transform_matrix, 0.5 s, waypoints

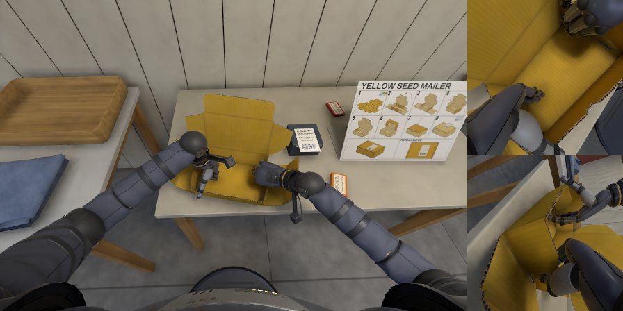R 489 -108 36, 61 -6 -79, 13 99 3, 0, tips 14 44 121, 19 55 126, 4 54 125, -12 53 121, -29 52 110. L 443 91 44, -45 18 -88, -81 34 48, 96, tips 15 10 123, 21 -106 124, 4 -104 126, -13 -107 121, -28 -103 103. Base. Head 0 55. Camera 118 1 686, 58 0 -82, 0 -100 0
right matrix: -0.779 0.133 0.612 0.489 0.121 0.991 -0.060 -0.108 -0.615 0.027 -0.788 0.036; gripper: 0.000; thumb: 0.014 0.044 0.121; index: 0.019 0.055 0.126; middle: 0.004 0.054 0.125; ring: -0.012 0.053 0.121; little: -0.029 0.052 0.110
left matrix: -0.381 -0.810 -0.446 0.443 -0.924 0.337 0.179 0.091 0.005 0.481 -0.877 0.044; gripper: 0.096; thumb: 0.015 0.010 0.123; index: 0.021 -0.106 0.124; middle: 0.004 -0.104 0.126; ring: -0.013 -0.107 0.121; little: -0.028 -0.103 0.103
base: 0.000 0.000 0.000
head: 0.002 0.958

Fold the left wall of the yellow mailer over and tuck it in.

right matrix: -0.783 0.104 0.614 0.503 0.096 0.994 -0.046 -0.113 -0.615 0.023 -0.788 0.031; gripper: 0.001; thumb: 0.019 0.078 0.099; index: 0.020 0.031 0.114; middle: 0.005 0.042 0.118; ring: -0.012 0.048 0.119; little: -0.027 0.049 0.109
left matrix: -0.380 -0.794 -0.474 0.441 -0.925 0.330 0.187 0.093 0.008 0.510 -0.860 0.035; middle: 0.003 -0.122 0.122; ring: -0.012 -0.106 0.122; little: -0.028 -0.104 0.102
